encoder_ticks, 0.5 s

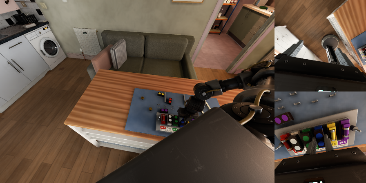R joints 62 83 -110 128 -51 -30 -17, 231 -459 73, 1 -1 -100, -62 -78 0, 25. L joints -20 147 26 93 -79 51 122, 462 435 567, 0 0 -100, 0 -100 0, 110. Torso joints 869. Base. Head -29 50. Camera 116 -34 741, 57 -31 -76, -48 -88 0
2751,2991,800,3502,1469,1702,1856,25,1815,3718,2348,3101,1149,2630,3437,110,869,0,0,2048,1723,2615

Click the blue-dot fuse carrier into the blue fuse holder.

2736,2983,794,3481,1501,1709,1828,0,1813,3724,2350,3096,1148,2634,3437,110,868,0,0,2048,1723,2615
